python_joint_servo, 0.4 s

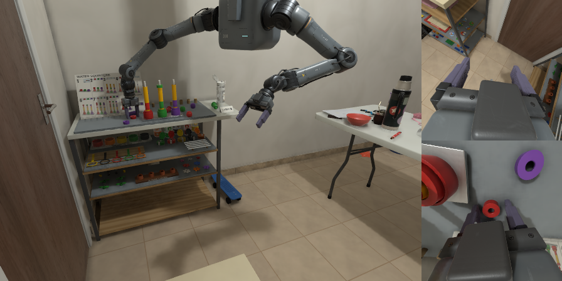R joints 67 52 -112 54 -49 10 14, 471 -536 850, 0 0 -100, 100 -8 0, 57. L joints -47 42 -3 134 10 -38 35, 357 320 1003, 78 0 -62, 0 -100 0, 94. Torso joints 573. Base. Camera 1101 876 1326, -63 -66 -41, -73 69 0
right.servo_j([1.170, 0.902, -1.953, 0.941, -0.853, 0.179, 0.236])
right.gripper.move(0.057)
left.servo_j([-0.816, 0.740, -0.046, 2.344, 0.182, -0.659, 0.619])
left.gripper.move(0.094)
torso.move(0.573)
base.move(0.000, 0.000, 0.000)

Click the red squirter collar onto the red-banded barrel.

right.servo_j([1.165, 0.899, -1.953, 0.937, -0.850, 0.181, 0.236])
right.gripper.move(0.019)
